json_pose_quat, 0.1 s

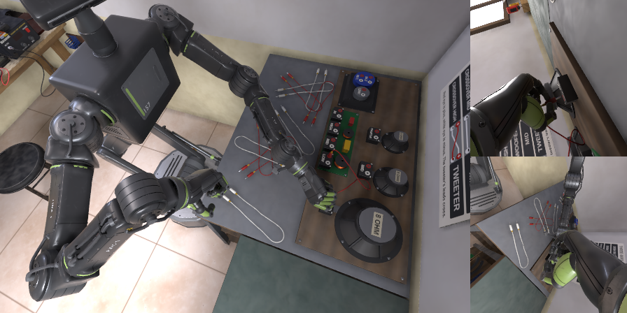R 423 -247 265, 47 -11 -87, -13 97 -19, 10, tips 17 29 106, 18 65 107, 6 44 74, -10 40 66, -21 39 60. L 719 -63 70, 89 21 -40, -25 97 -5, 0, tips 20 -35 106, 19 -55 108, 6 -45 63, -10 -43 56, -22 -41 51. Base. Camera 567 -364 807, -24 40 -88, 93 36 -9
{"right": {"position": [0.423, -0.247, 0.265], "rotation": [0.238, -0.085, 0.964, -0.079], "gripper": 0.010, "thumb": [0.017, 0.029, 0.106], "index": [0.018, 0.065, 0.107], "middle": [0.006, 0.044, 0.074], "ring": [-0.010, 0.040, 0.066], "little": [-0.021, 0.039, 0.060]}, "left": {"position": [0.719, -0.063, 0.070], "rotation": [0.544, -0.119, 0.829, 0.049], "gripper": 0.000, "thumb": [0.020, -0.035, 0.106], "index": [0.019, -0.055, 0.108], "middle": [0.006, -0.045, 0.063], "ring": [-0.010, -0.043, 0.056], "little": [-0.022, -0.041, 0.051]}, "base": [0.000, 0.000, 0.000]}

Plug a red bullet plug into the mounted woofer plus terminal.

{"right": {"position": [0.422, -0.246, 0.265], "gripper": 0.011, "index": [0.018, 0.066, 0.107]}, "left": {"position": [0.716, -0.062, 0.073], "rotation": [0.544, -0.120, 0.829, 0.049], "thumb": [0.020, -0.039, 0.104], "index": [0.019, -0.052, 0.106]}}
